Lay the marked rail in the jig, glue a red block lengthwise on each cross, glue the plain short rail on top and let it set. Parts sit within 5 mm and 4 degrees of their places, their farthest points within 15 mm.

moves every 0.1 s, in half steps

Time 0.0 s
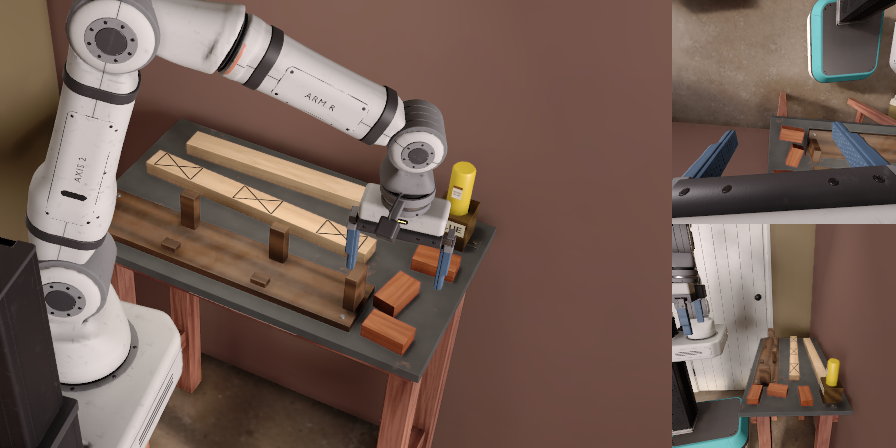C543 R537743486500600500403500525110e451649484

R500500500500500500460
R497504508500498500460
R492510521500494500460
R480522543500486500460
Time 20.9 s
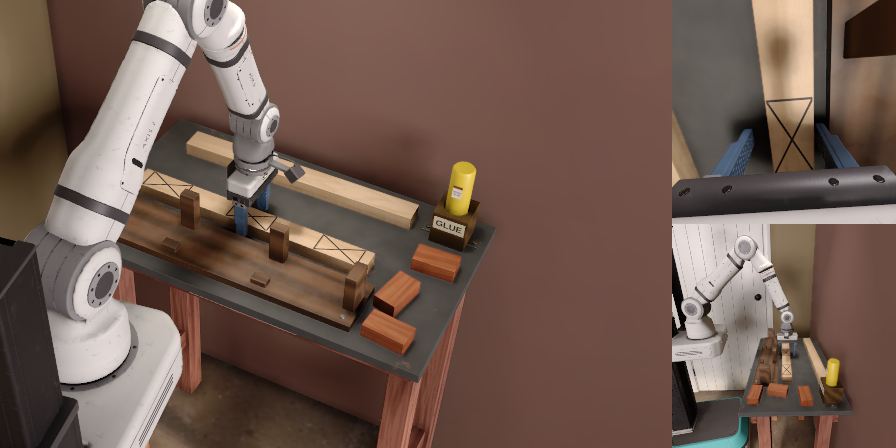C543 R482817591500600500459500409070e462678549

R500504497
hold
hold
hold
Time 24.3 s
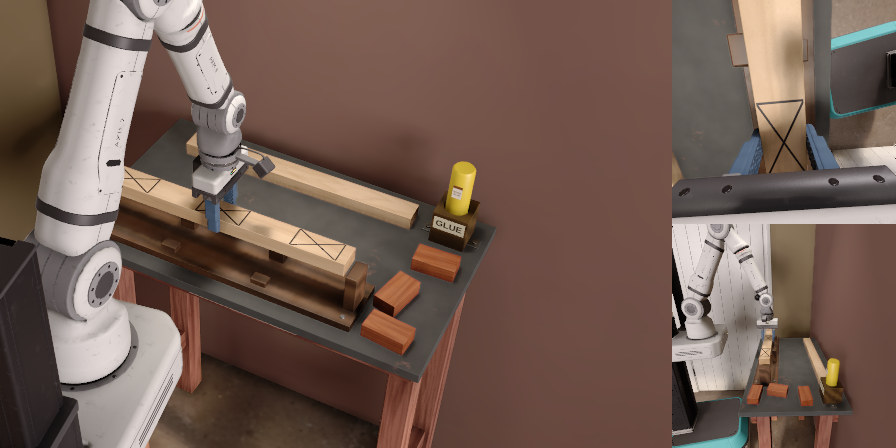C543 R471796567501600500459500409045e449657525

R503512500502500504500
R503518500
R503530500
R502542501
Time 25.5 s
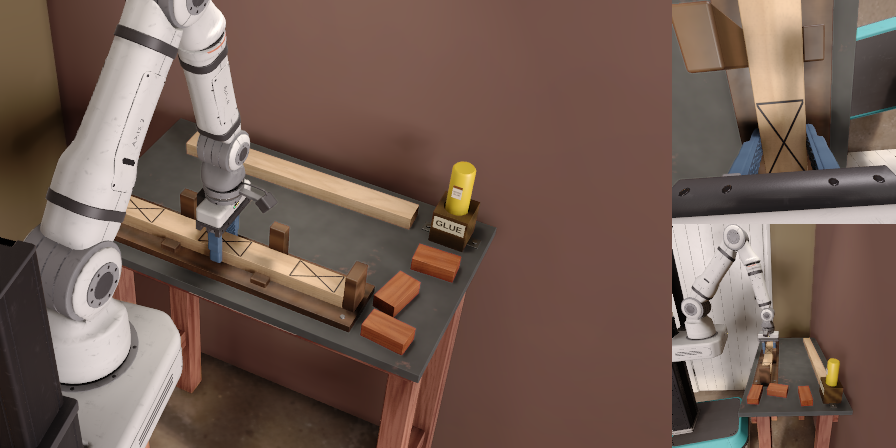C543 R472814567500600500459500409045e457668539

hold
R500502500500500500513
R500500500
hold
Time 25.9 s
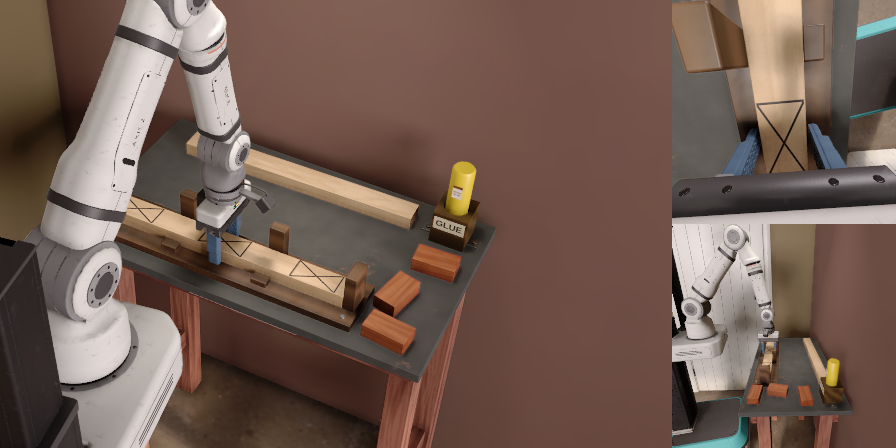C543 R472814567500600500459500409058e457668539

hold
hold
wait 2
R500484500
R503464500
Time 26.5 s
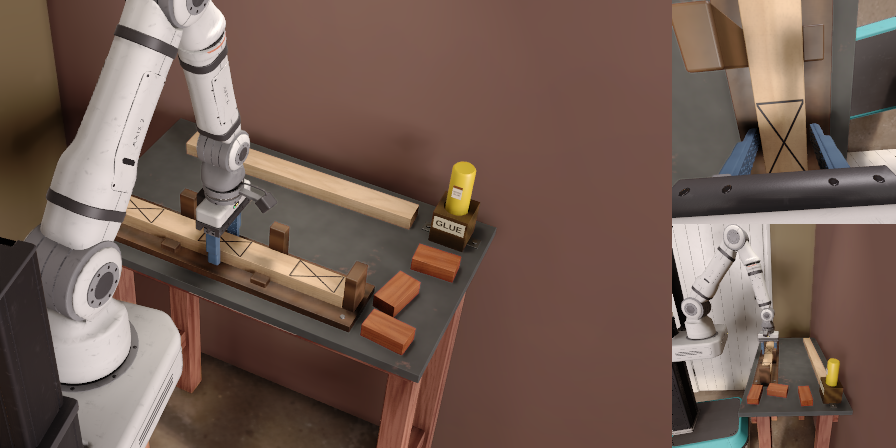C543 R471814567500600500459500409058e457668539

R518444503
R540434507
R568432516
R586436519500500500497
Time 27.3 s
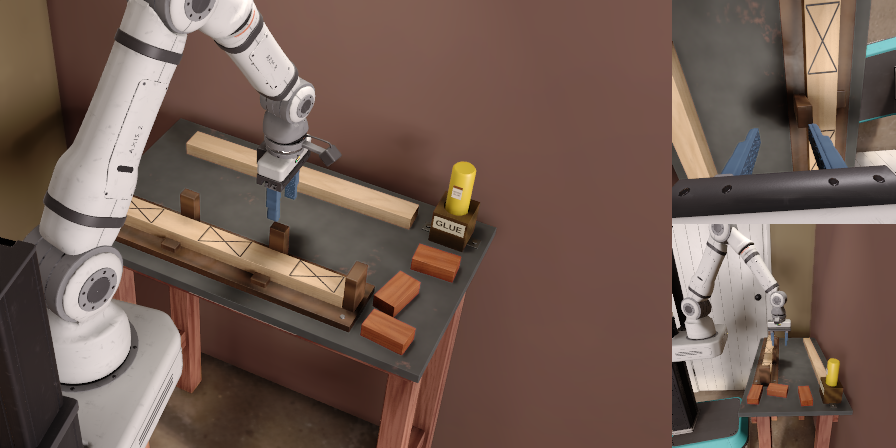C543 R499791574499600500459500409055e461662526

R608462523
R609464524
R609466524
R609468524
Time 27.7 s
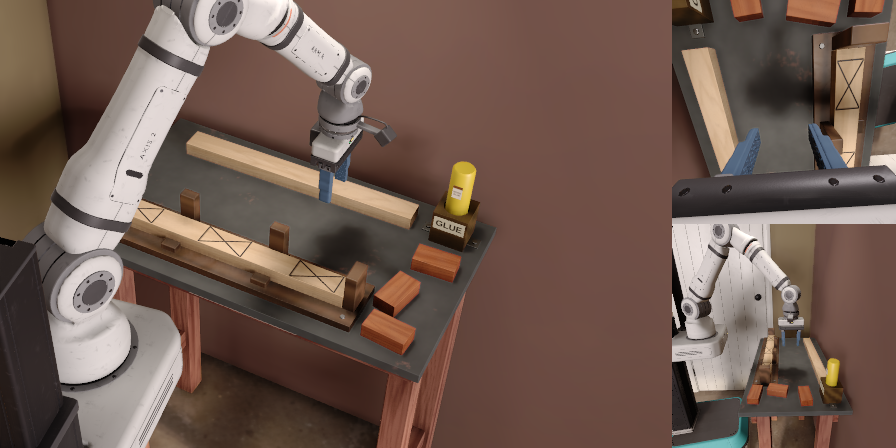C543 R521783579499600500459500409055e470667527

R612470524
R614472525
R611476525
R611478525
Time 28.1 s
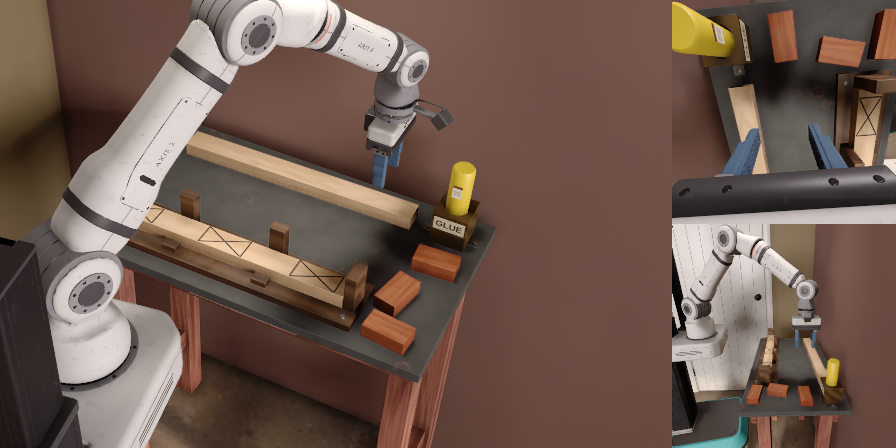C543 R543778584499600500459500409055e481676530

R612482524
R614484525
R606492525
R593498522
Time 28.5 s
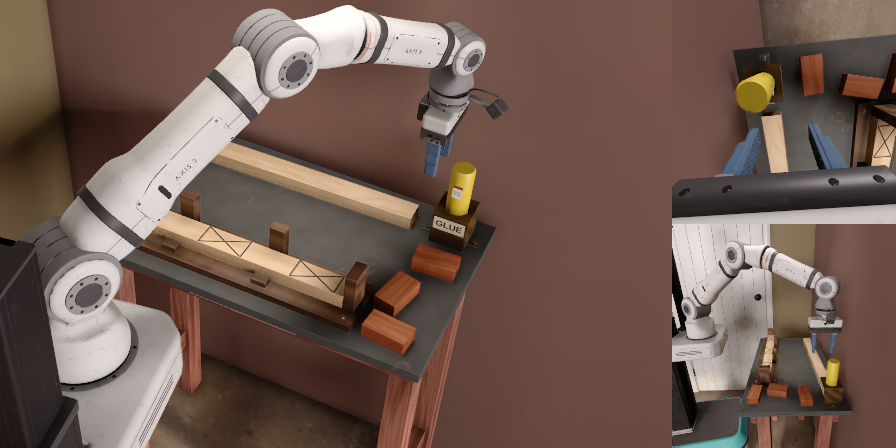C543 R565775589499600500459500409055e494691534

R568510516
R543516510
R519512504
hold
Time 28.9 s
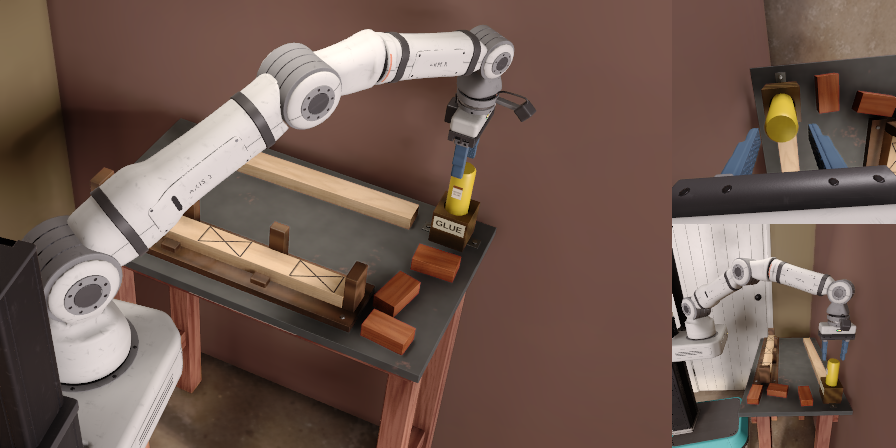C543 R575777591499600500459500409055e501704537

hold
R500498500
hold
hold
R502508501
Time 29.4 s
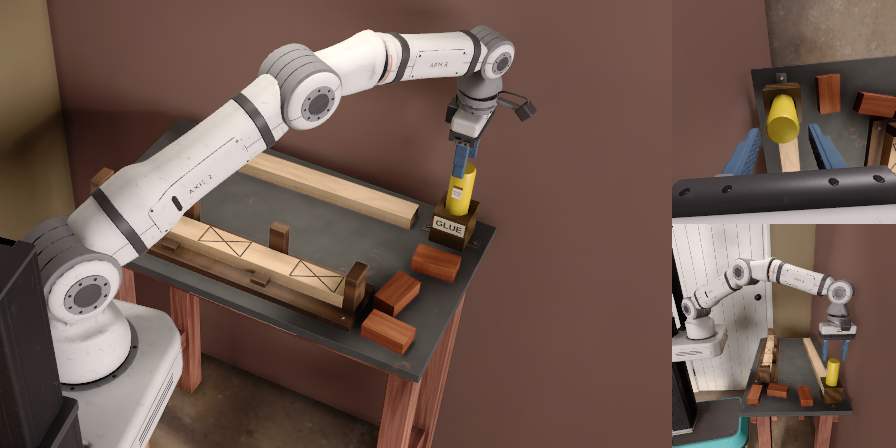C543 R575777591500600500459500409055e501704537

R502520504498500499500
R502536504
R500544503
R501548498
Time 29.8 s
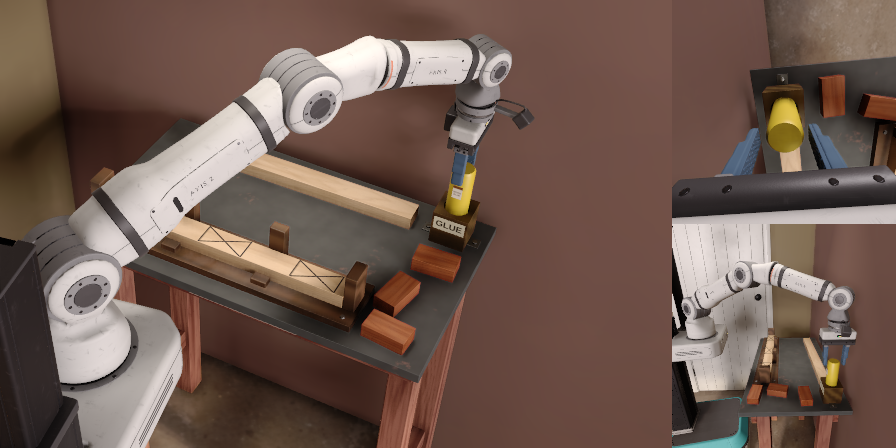C543 R576783592500600500459500409055e502707538

R501546498
R500538500
R498528499500500500483
R500514500
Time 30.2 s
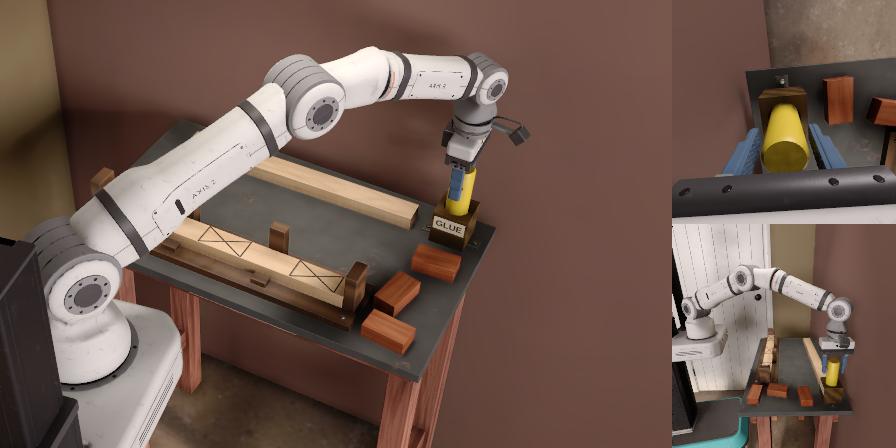C543 R576791592500600500459500409052e503709539

R500506500
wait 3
R500502500500500500496
hold
hold
R500484500
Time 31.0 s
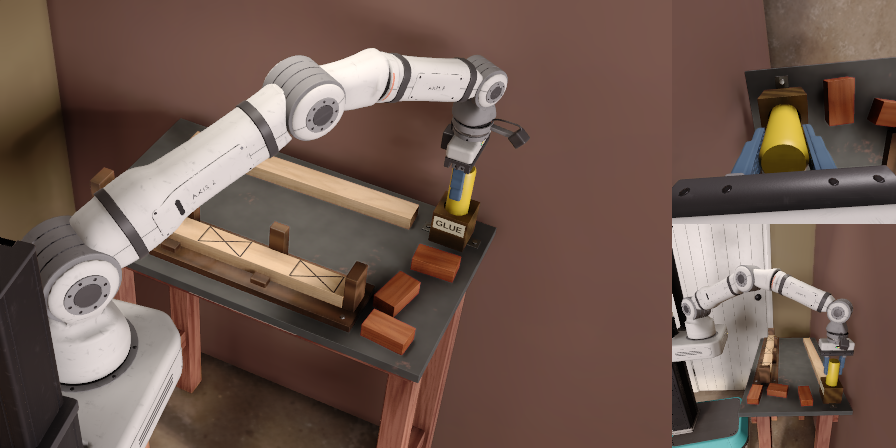C543 R576792592500600500459500409041e503710539

R500466500
R500442500
R496428499
R478422499
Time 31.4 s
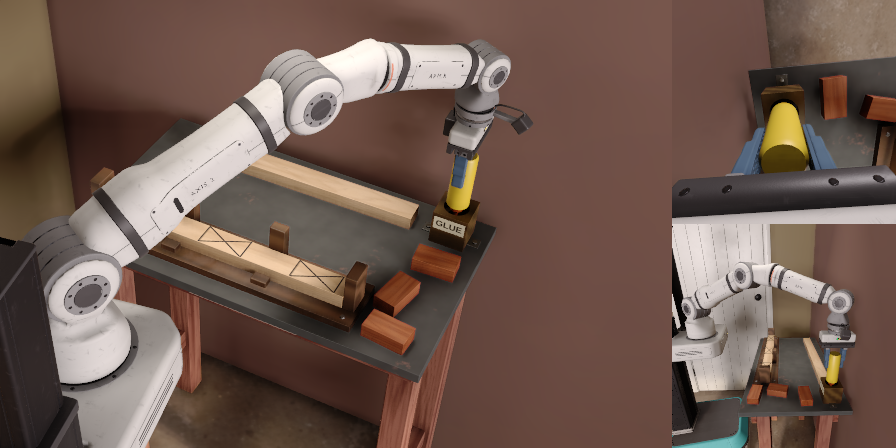C543 R576782592500600500459500409041e502706538

R456424499
R424436498
R404448498
R391460499
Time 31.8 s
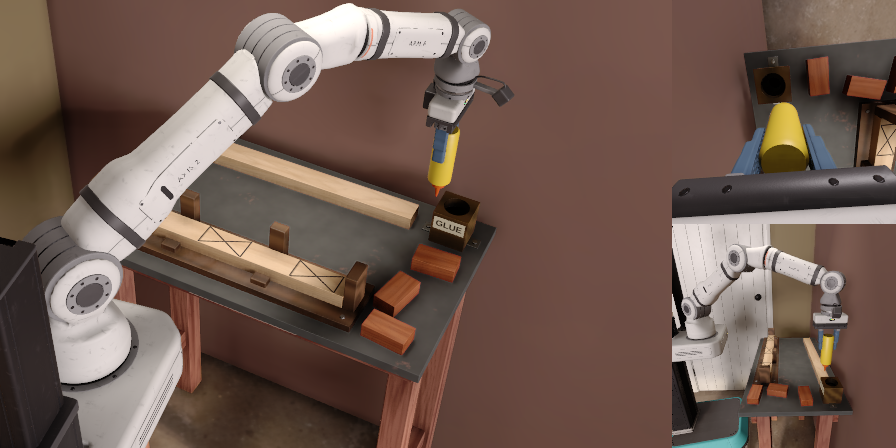C543 R563770591501600500459500409041e492689535

R387468498
R387476498
R384480498
R384484498
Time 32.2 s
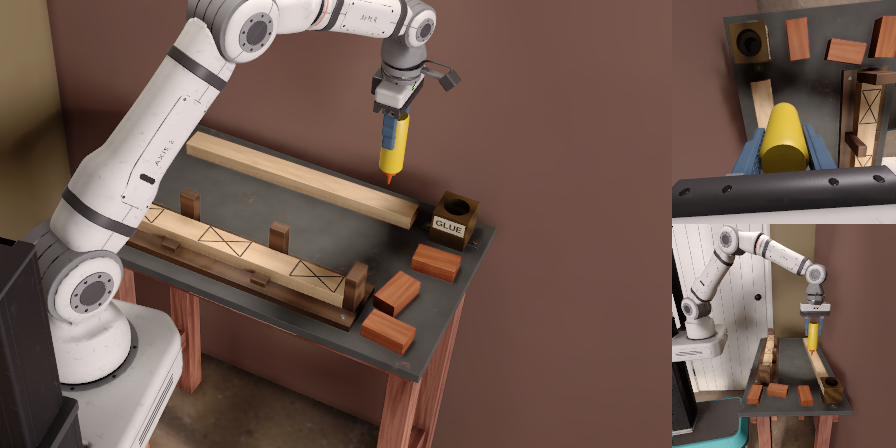C543 R540765591501600500459500409041e477673531

R384486498
R386488499
R384492498
R384494498500500500500
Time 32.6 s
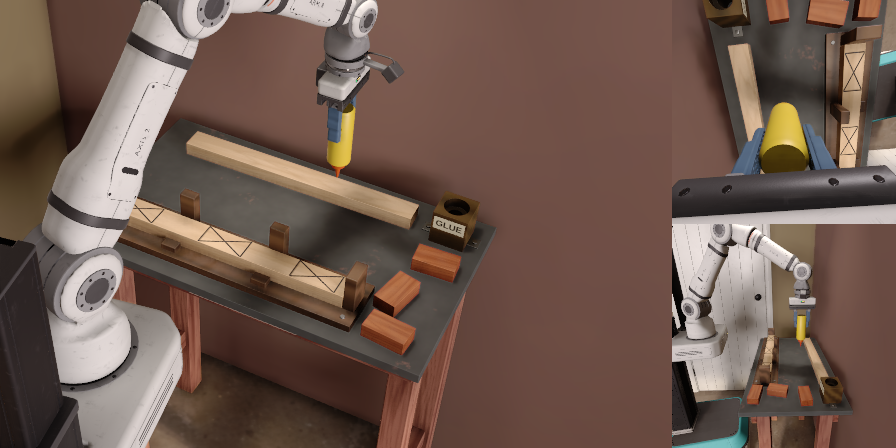C543 R516763590501600500459500409041e463663526

R384496498
R384498498
R384500498
R384502498
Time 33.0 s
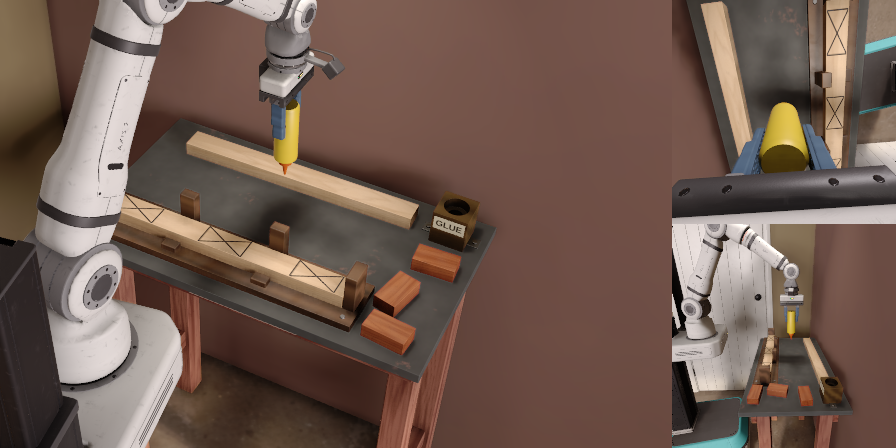C543 R493763590501600500459500409041e451657522

R384504498
R384506498
R384508498
R386512499
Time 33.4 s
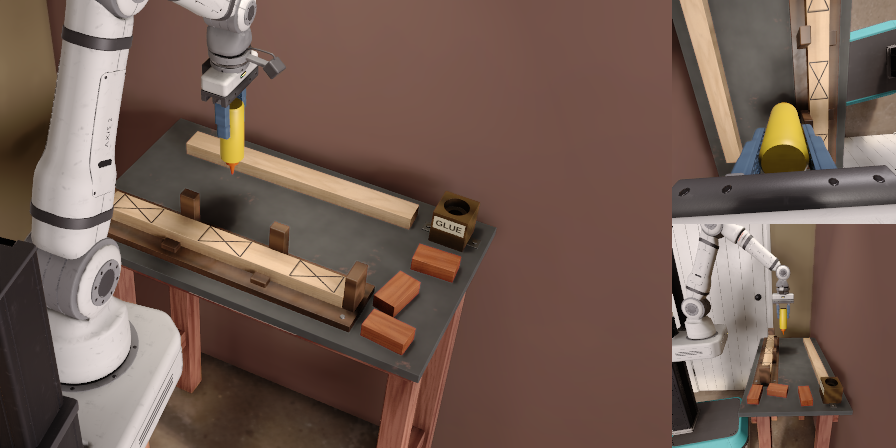C543 R470764589501600500459500409041e441653518

R386514499
R386518499
R386522499
R387528498
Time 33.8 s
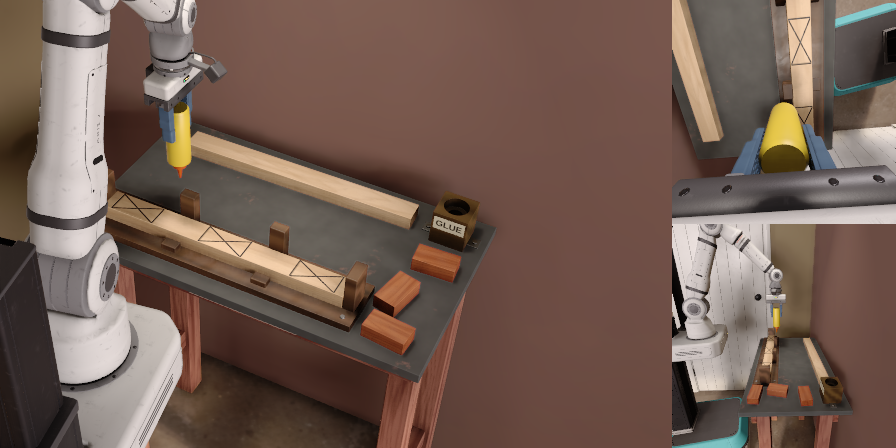C543 R447768589501600500459500409041e433652517

R391536499
R404544498
R421550499
R450548500
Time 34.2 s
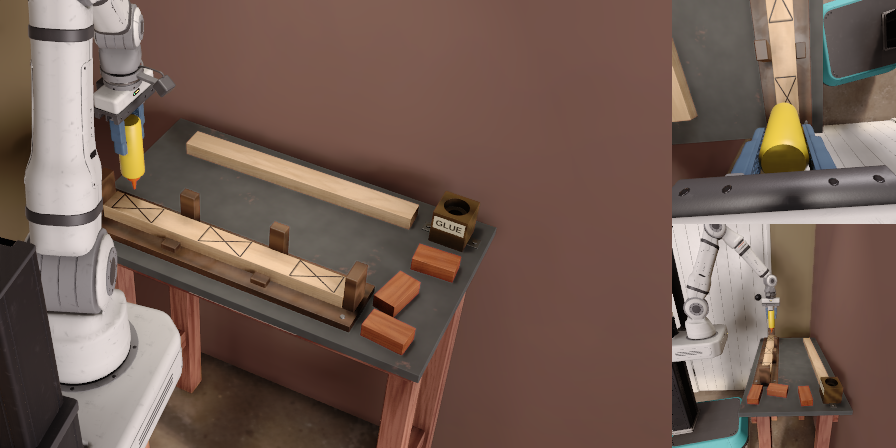C543 R427776588501600499459500409041e427653521

R474540501
R492522501
hold
hold
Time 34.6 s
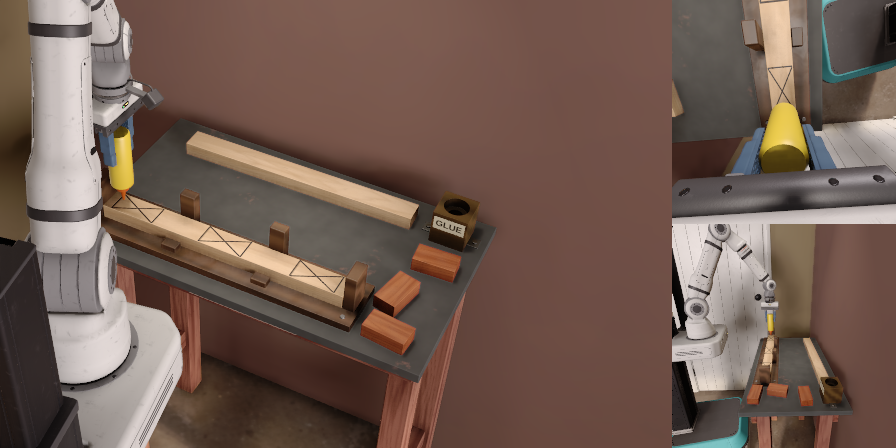C543 R424782589501600499459500409041e426655525

hold
hold
R500500500
R500502500
R501506498502500501500
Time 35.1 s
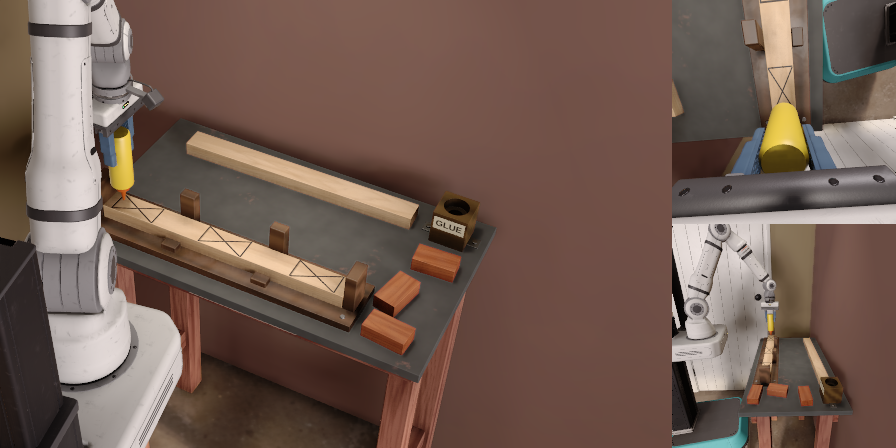C543 R424782589501600500459500409041e426655525

R503510500
R501510498
R500510500
R500510500
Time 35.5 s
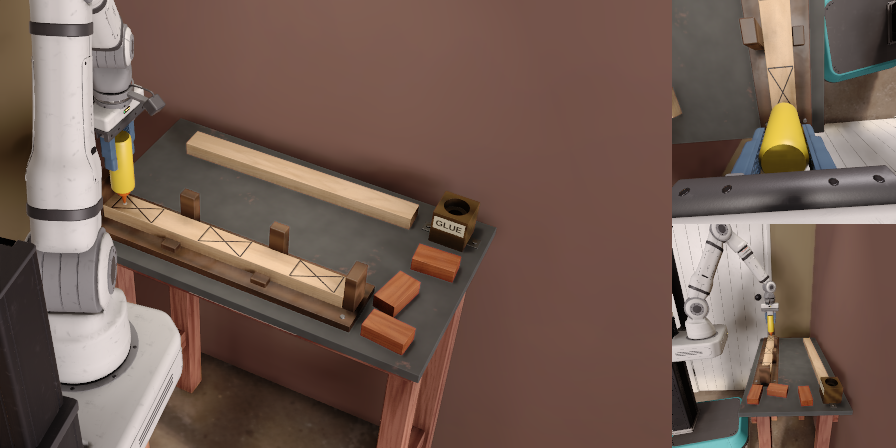C543 R424784589500600500459500409041e426656527

R500510500
R500498500
hold
hold
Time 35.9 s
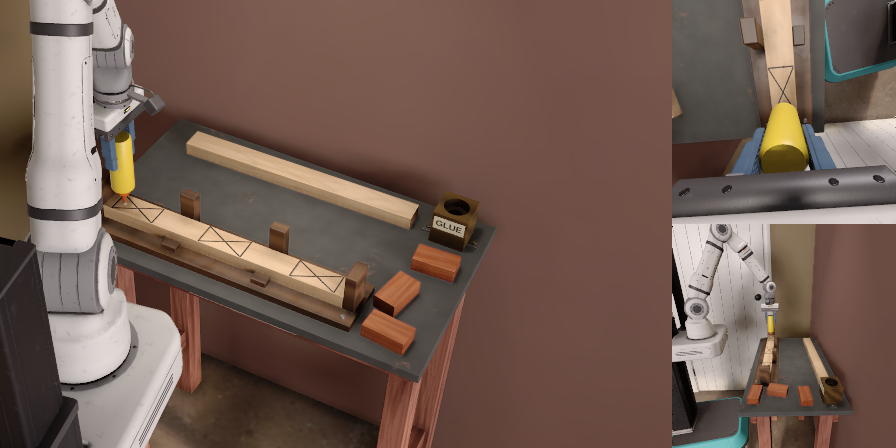C543 R424784589500600500459500409041e426656527

hold
hold
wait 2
R501496498502500501500
R509496494
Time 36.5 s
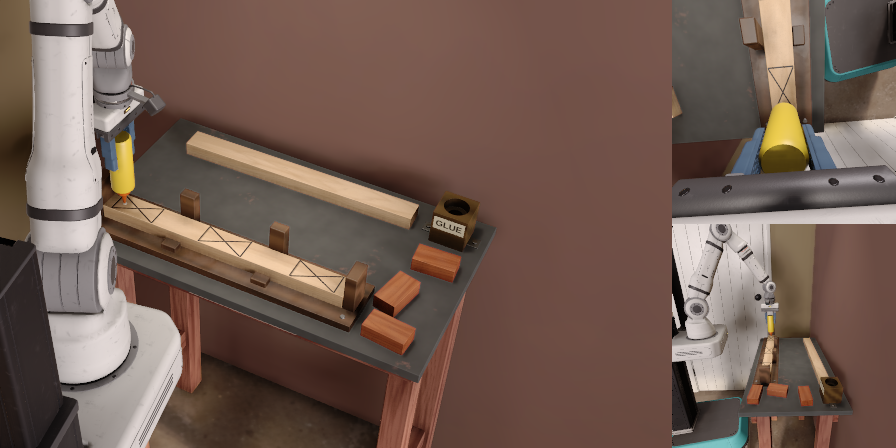C543 R424784589500600501459501409041e426656527

R521496488
R531498486
R534500485
R535500484
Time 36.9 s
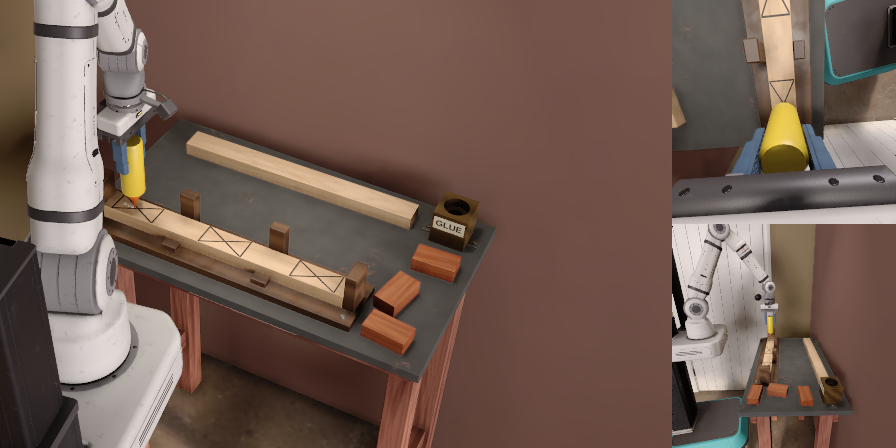C543 R430784586499600501459501409041e429655525

R535500484
R535498484
R538496483
R543488480
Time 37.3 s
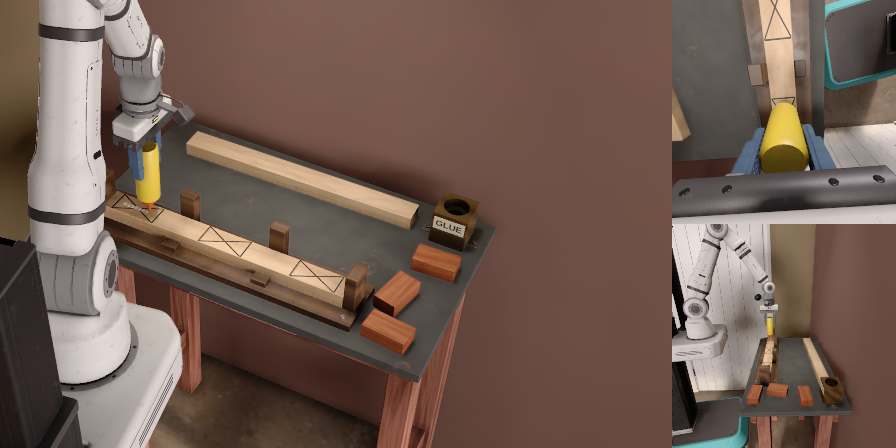C543 R438783582500600501459501409041e431654523

R552480477
R566476469
R576482465
R584494461
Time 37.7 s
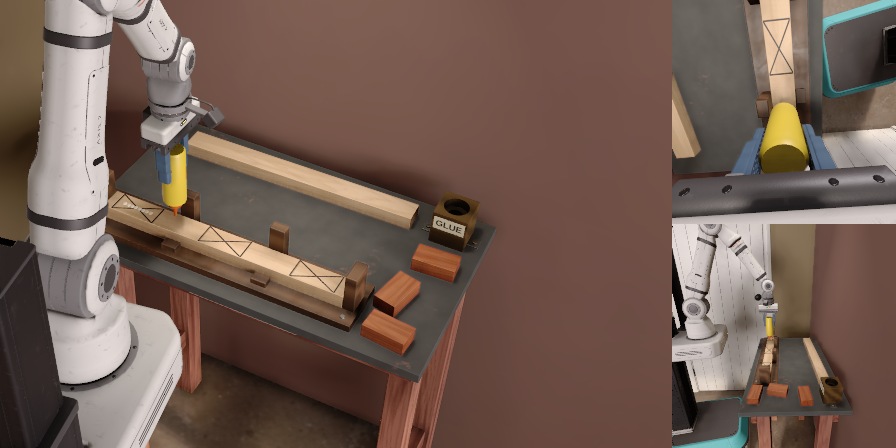C543 R451780576499600501459501409041e435652516

R583508462
R572518467
R560524473
R546516479
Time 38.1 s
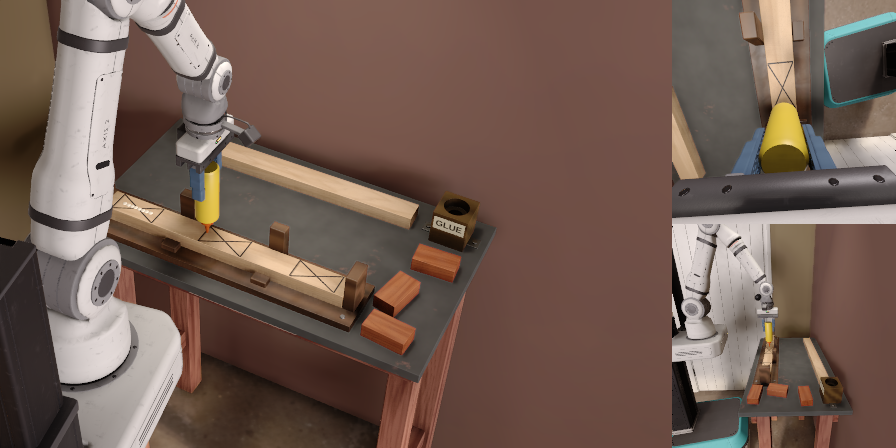C543 R465783570499600501459501409041e441652516

R538506483
R532500484
R532500484
R535500484
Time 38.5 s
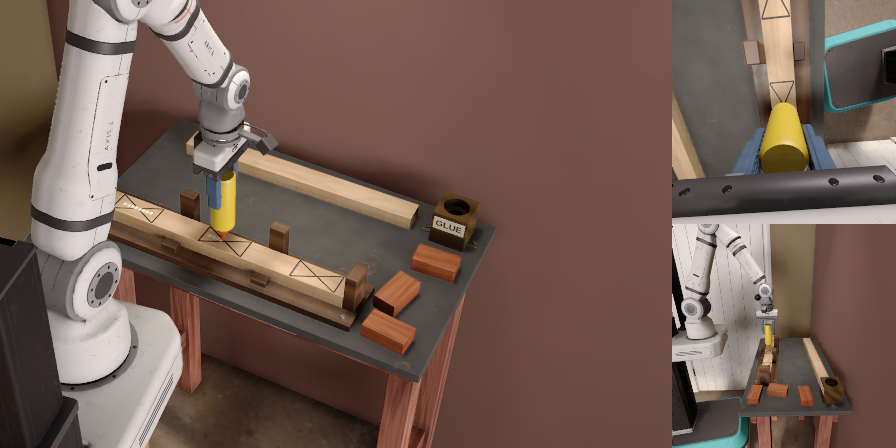C543 R472784567500600501459501409041e444653515

R535498484
R534498485
R534496485
R540488483
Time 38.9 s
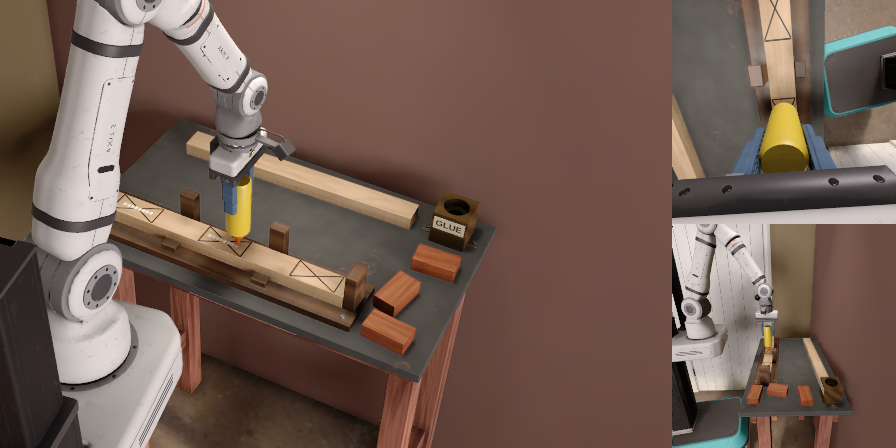C543 R479783564499600501459501409041e447653514

R551478476
R566476469
R576482465
R583496462
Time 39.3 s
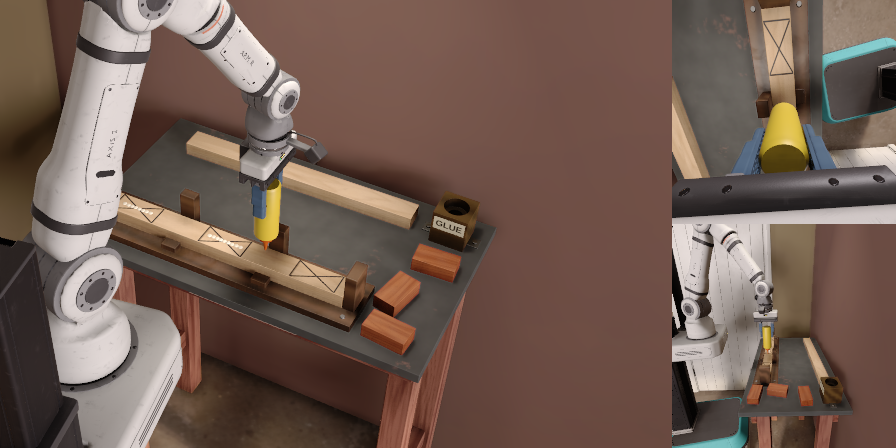C543 R492780558499600501459501409041e450652510

R583508462
R572520467
R560522473
R546516479
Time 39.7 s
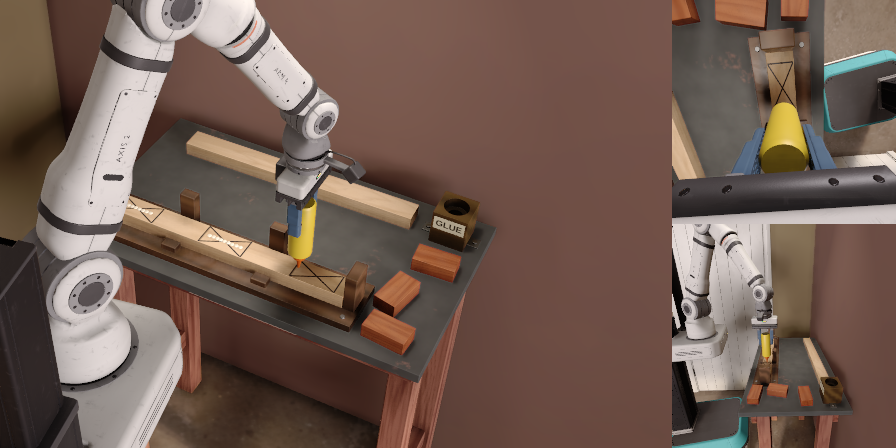C543 R506783552499600501459501409041e459655511

R538506483
R532500484
R532498484
R534498485
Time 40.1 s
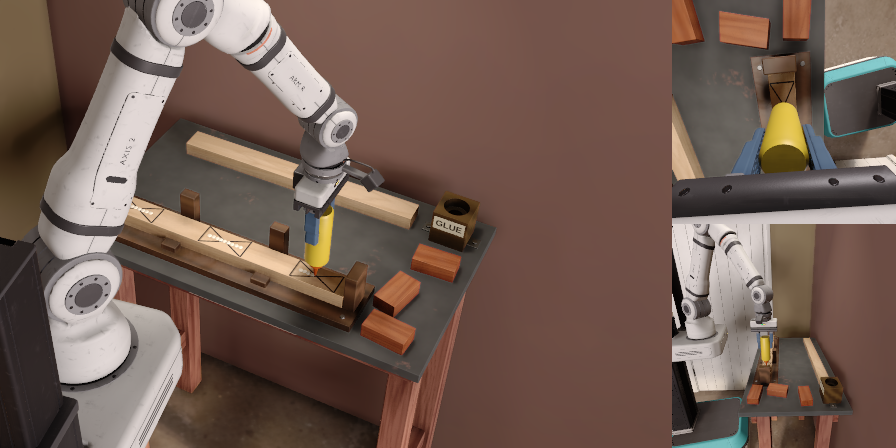C543 R513784548500600501459501409041e463656510

R534500485
R534500485
R531496486
R523484490
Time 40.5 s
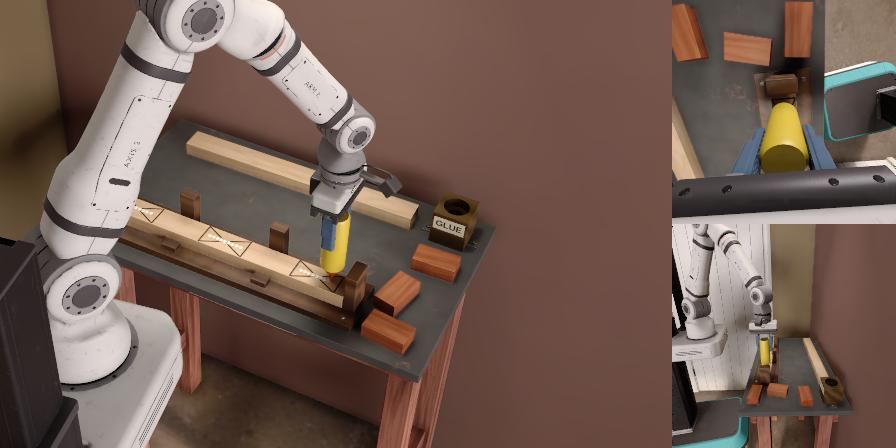C543 R519783546500600501459501409041e466657510

R516472495
R521460508
R530458523
R552462544
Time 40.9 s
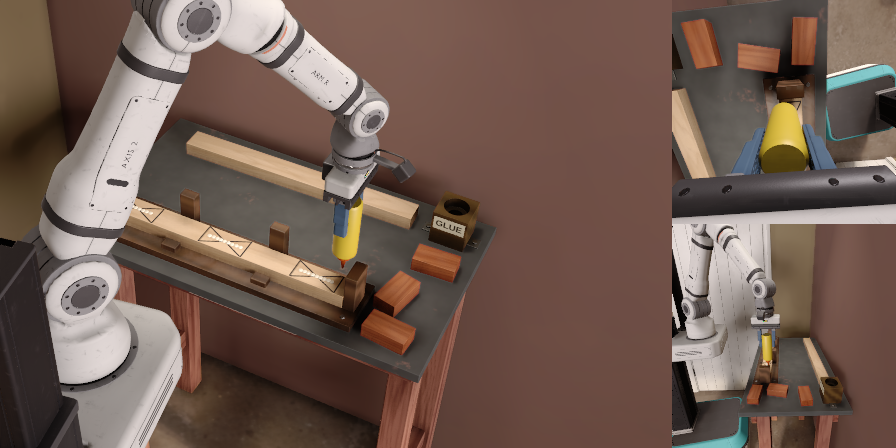C543 R524776548500600501459501409041e465657508

R570470560498500499500
R583478569
R585484571
R586488572
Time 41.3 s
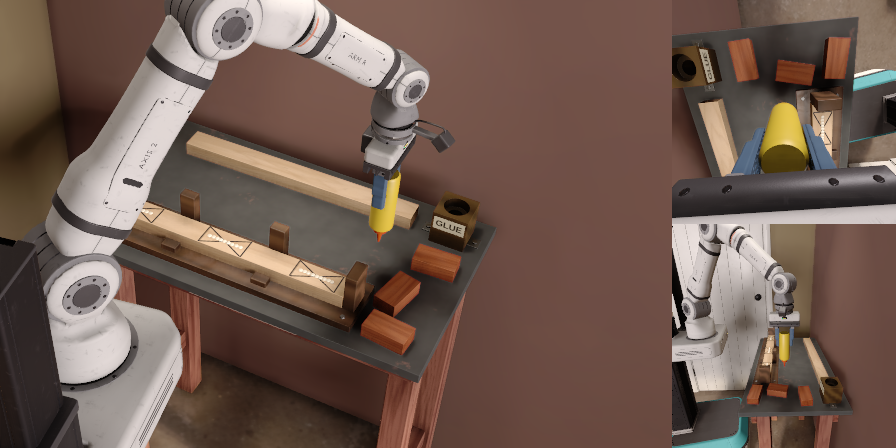C543 R540772562500600500459500409041e474663516

R586492572
R586496572
R586500572
R587502570
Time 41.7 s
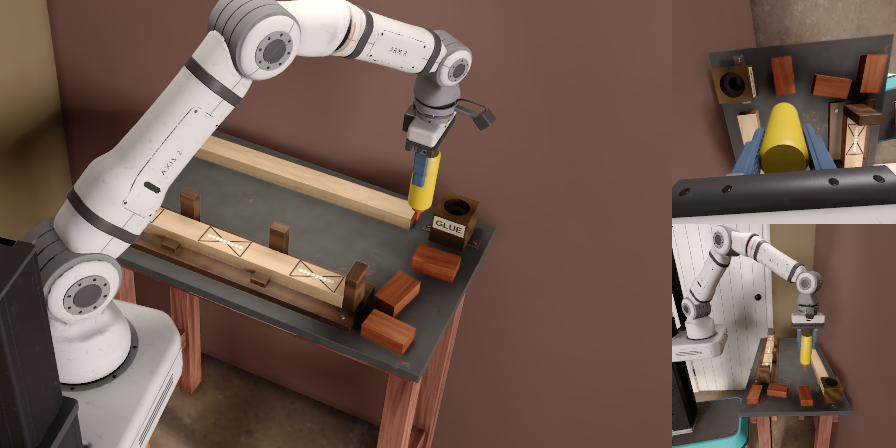C543 R558771576500600500459500409041e486676525

R587506570
R581508565
R568512559
R550514543
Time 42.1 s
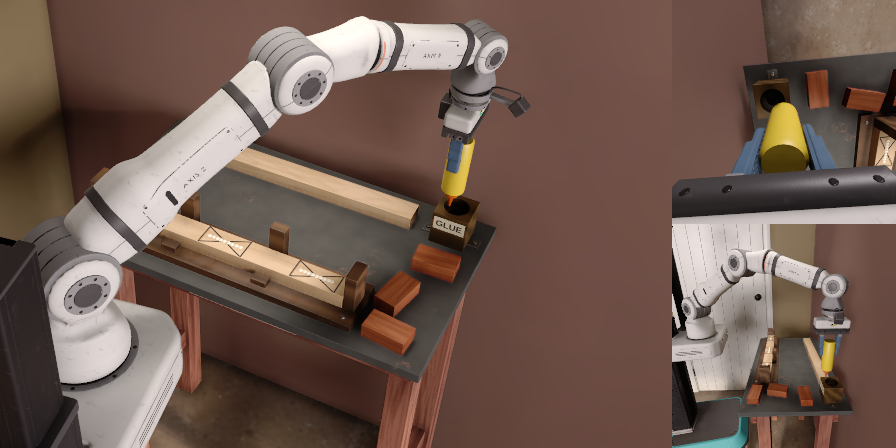C543 R573773589500600500459500409041e498696534

R532516527
R516510512
hold
hold
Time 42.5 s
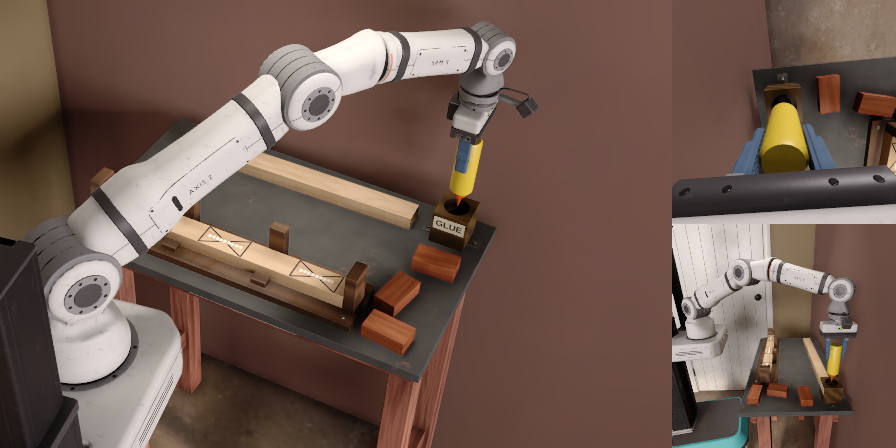C543 R576776591500600500459500409041e501704537

hold
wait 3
R500496500
hold
hold
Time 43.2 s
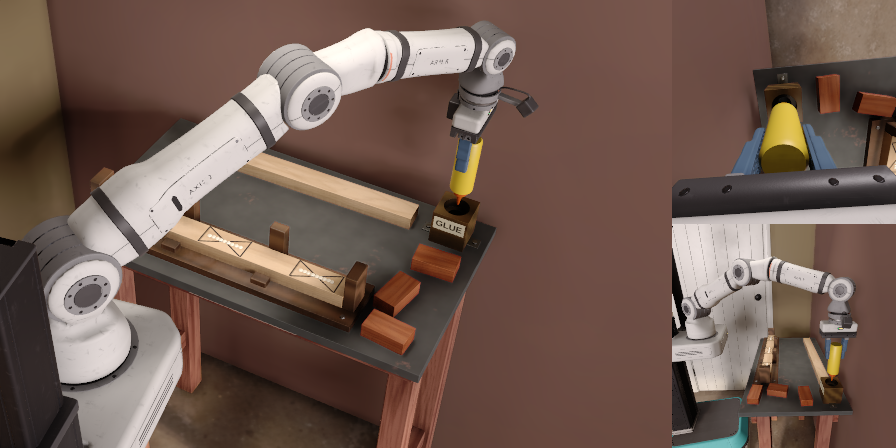C543 R576775591500600500459500409041e501704537

hold
R500514500
R500530500
R499546502
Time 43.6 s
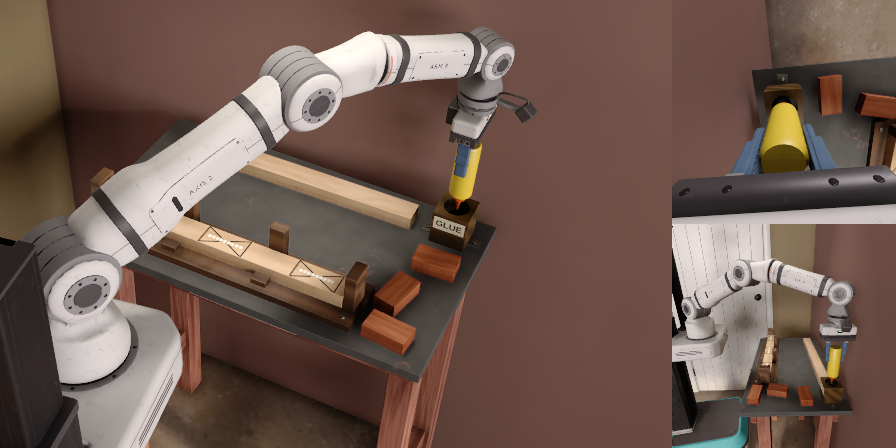C543 R576779592500600500459500409041e502705537

R499550502
R498552499
R500548497
R500536497
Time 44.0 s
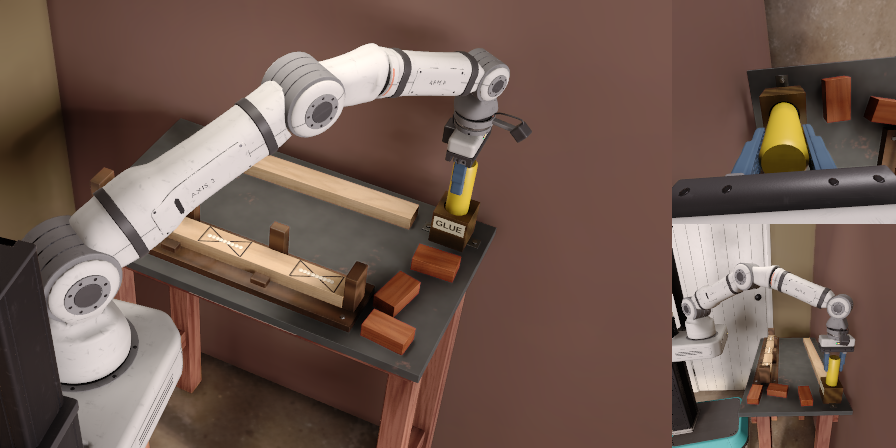C543 R576789591500600500459500409041e503708538

R500526500
R500512500
hold
hold
R500498500500500500515
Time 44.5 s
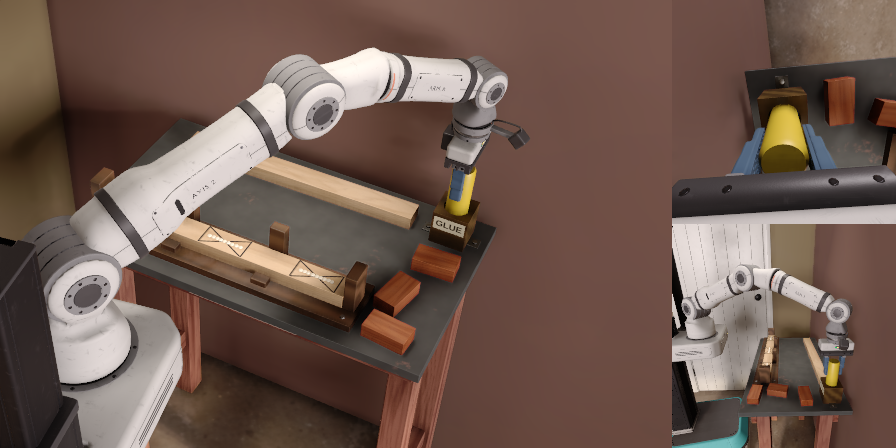C543 R576792591500600500459500409041e503709538

hold
hold
R500496500
hold
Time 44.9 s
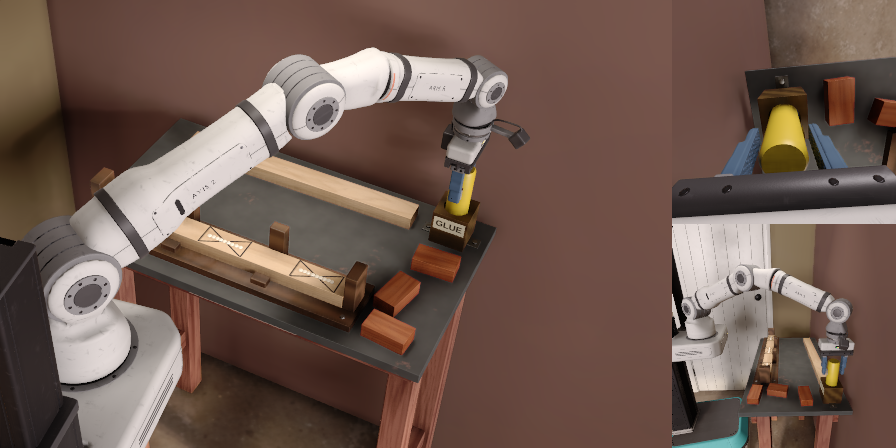C543 R576791591500600500459500409056e503709538

hold
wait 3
R500484500
R500466500
R500442500
